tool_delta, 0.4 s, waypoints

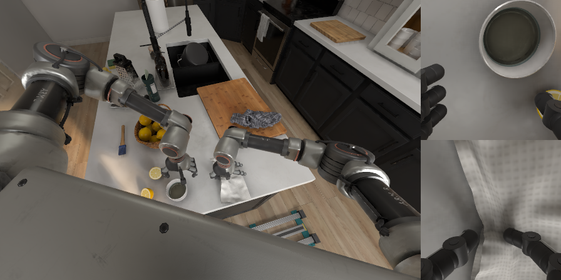R 56 698 265, 0 100 0, 96 0 27, 25, tips 0 -22 145, 23 103 129, 0 20 146, -23 102 129. L -130 628 252, -8 100 -2, -96 -9 -26, 90, tips 0 54 145, 23 -54 146, 0 -54 147, -23 -54 147. Base. Head 15 56. Camera 722, 0 83 56, 100 0 0

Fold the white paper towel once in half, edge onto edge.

R500500500500500500491t500505500i500499500m500496500r500500499 L500500500500500500501t500501500i500500500m500500500r500501500 B500500500
